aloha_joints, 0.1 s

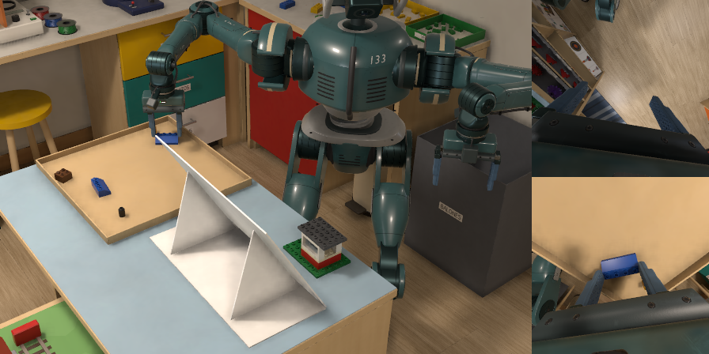R joints 87 136 -89 131 -89 88 -16, 138 -503 36, 0 0 -100, 20 -98 0, 61. L joints 108 65 -94 115 -77 98 -129, 393 282 131, 0 0 -100, 0 100 0, 110. Torso joints 271. Base. Camera 1854 100 1079, -82 -15 -55, -18 98 0
[1.892, 1.132, -1.636, 2.016, -1.350, 1.715, -2.245, 1.00, 1.513, 2.371, -1.555, 2.292, -1.557, 1.528, -0.279, 0.56, 0.271, 0.000, 0.000, 0.000]

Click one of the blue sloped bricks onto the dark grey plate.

[1.892, 1.132, -1.636, 2.016, -1.350, 1.715, -2.245, 1.00, 1.513, 2.371, -1.556, 2.292, -1.557, 1.528, -0.279, 0.42, 0.271, 0.000, 0.000, 0.000]
